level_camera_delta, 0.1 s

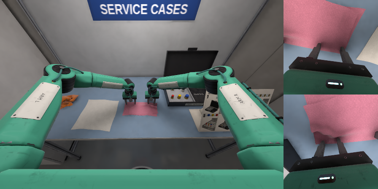R 83 647 527, 1 100 -1, -100 1 -1, 40. L -96 646 521, 0 100 1, -100 0 -3, 64. Base. Head 0 46. Camera 661, 0 72 69, 100 0 0

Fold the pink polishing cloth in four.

R503501500500500500503 L496501500500500500505
